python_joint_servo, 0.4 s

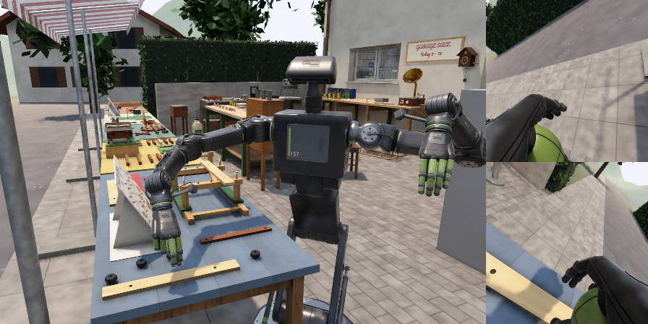R joints 78 42 -87 60 107 -49 -37, 632 -257 80, 1 1 -100, 70 71 1, 55, tips 15 12 124, 24 82 125, 7 82 125, -10 40 66, -21 39 60. L joints 18 83 17 122 86 -90 26, 383 384 311, 0 0 -100, -100 9 0, 96, tips 15 12 123, 21 -106 124, 4 -106 125, -13 -107 122, -28 -104 102. Torso joints 453. Base. Camera 1350 285 592, -88 -39 -25, -40 91 0
right.servo_j([1.369, 0.730, -1.526, 1.042, 1.873, -0.853, -0.650])
right.gripper.move(0.055)
right.move_thumb(0.015, 0.012, 0.124)
right.move_index(0.024, 0.082, 0.125)
right.move_middle(0.007, 0.082, 0.125)
right.move_ring(-0.010, 0.040, 0.066)
right.move_little(-0.021, 0.039, 0.060)
left.servo_j([0.306, 1.448, 0.293, 2.124, 1.495, -1.564, 0.447])
left.gripper.move(0.096)
left.move_thumb(0.015, 0.012, 0.123)
left.move_index(0.021, -0.106, 0.124)
left.move_middle(0.004, -0.106, 0.125)
left.move_ring(-0.013, -0.107, 0.122)
left.move_little(-0.028, -0.104, 0.102)
torso.move(0.453)
base.move(0.000, 0.000, 0.000)

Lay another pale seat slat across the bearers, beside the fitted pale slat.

right.servo_j([1.330, 0.718, -1.517, 1.020, 1.870, -0.824, -0.675])
right.move_little(-0.021, 0.039, 0.059)
left.servo_j([0.303, 1.443, 0.295, 2.125, 1.490, -1.566, 0.446])
torso.move(0.454)
